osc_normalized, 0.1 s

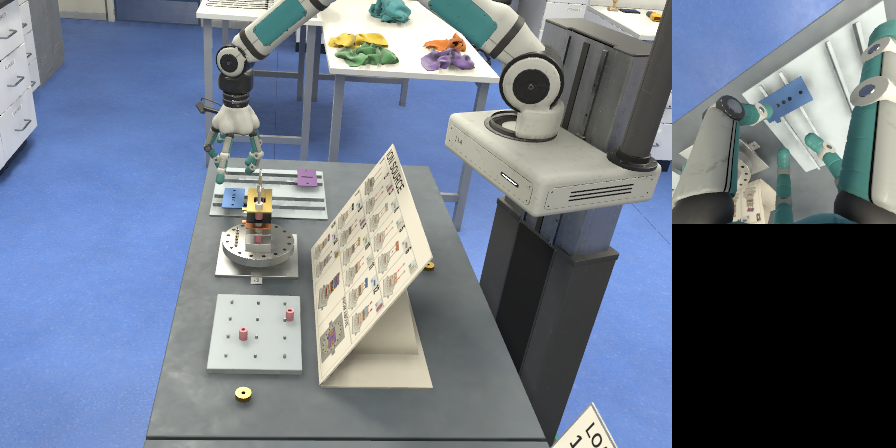R 554 -372 110, 0 1 -100, -97 23 0, 55, tips 0 -35 146, 113 -37 129, 21 29 146, -21 29 146, -112 -36 129. Base. Camera 911 1027 793, -35 -79 -50, -93 37 8

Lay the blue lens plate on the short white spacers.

[-0.001, -0.006, -0.065, -0.001, -0.002, -0.007, 0.30, 0.000, 0.000, 0.000, 0.000, 0.000, 0.000, 0.000, 0.000, 0.000, 0.000, 0.000, 0.000, 0.000, 0.000, 0.000, 0.000, 0.000, 0.000]
